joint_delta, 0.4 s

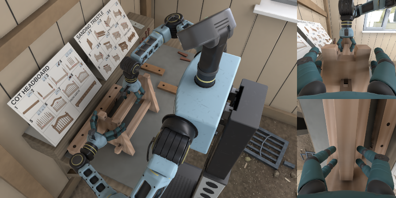R joints 77 39 -95 115 -104 82 -102, 392 -101 181, 0 0 -100, 100 -2 0, 48, tips 18 -32 130, 19 32 131, -19 32 131, -19 -32 131. L joints 6 44 -24 96 136 -70 -7, 398 107 248, -3 -100 1, -100 3 0, 112, tips 19 72 128, 19 -72 128, -19 -72 127, -19 72 128. Torso joints 813. Base. Camera -14 578 1201, 26 -55 -80, -91 -42 0

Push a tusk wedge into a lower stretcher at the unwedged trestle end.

R543510540526558549505501t500500500i500501500m500500500r500500500 L491521525485521467492500t500500500i500500500m500500500r500500500
